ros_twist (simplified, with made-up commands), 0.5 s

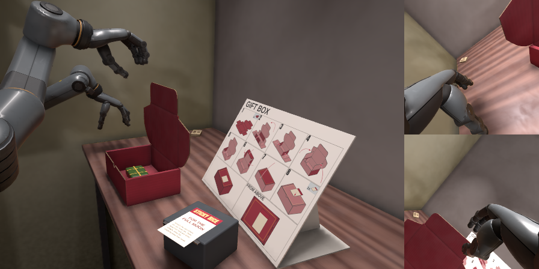R 603 -71 370, 58 12 -81, 79 17 59, 37, tips 17 20 124, 26 73 125, 6 74 124, -15 74 121. L 639 315 114, 0 0 -100, -100 -9 0, 95, tips 17 9 123, 29 -101 125, 6 -103 125, -18 -103 121. Base. Camera 363 -855 429, 48 82 -29, 86 -50 2

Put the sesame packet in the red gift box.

right_twist: {linear: {x: 0.000, y: 0.000, z: 0.000}, angular: {x: 0.00, y: 0.00, z: 0.00}}
right_gripper: {position: 0.037}
right_thumb: {thumb_x: 0.000, thumb_y: 0.000, thumb_z: 0.000}
right_index: {index_x: 0.000, index_y: 0.000, index_z: 0.000}
right_middle: {middle_x: 0.000, middle_y: 0.000, middle_z: 0.000}
right_ring: {ring_x: 0.000, ring_y: 0.000, ring_z: 0.000}
left_twist: {linear: {x: -0.001, y: 0.000, z: 0.000}, angular: {x: 0.00, y: 0.00, z: 0.00}}
left_gripper: {position: 0.095}
left_thumb: {thumb_x: 0.000, thumb_y: 0.000, thumb_z: 0.000}
left_index: {index_x: 0.000, index_y: 0.000, index_z: 0.000}
left_middle: {middle_x: 0.000, middle_y: 0.000, middle_z: 0.000}
left_ring: {ring_x: 0.000, ring_y: 0.000, ring_z: 0.000}
cmd_vel: {linear: {x: 0.261, y: -0.002}, angular: {z: -0.030}}
